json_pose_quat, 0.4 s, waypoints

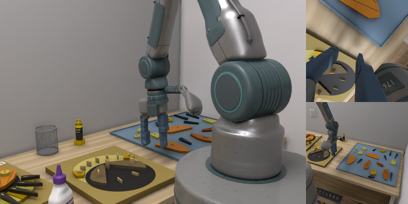R 413 -7 79, -11 -6 -99, -83 -55 13, 49. Base. Camera -499 519 472, 85 -46 -24, -47 -88 0
{"arm": {"position": [0.413, -0.007, 0.079], "rotation": [0.052, 0.879, -0.472, -0.037], "gripper": 0.049}, "base": [0.000, 0.000, 0.000]}

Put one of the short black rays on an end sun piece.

{"arm": {"position": [0.411, -0.122, 0.079], "rotation": [0.049, 0.728, -0.682, -0.051], "gripper": 0.053}}
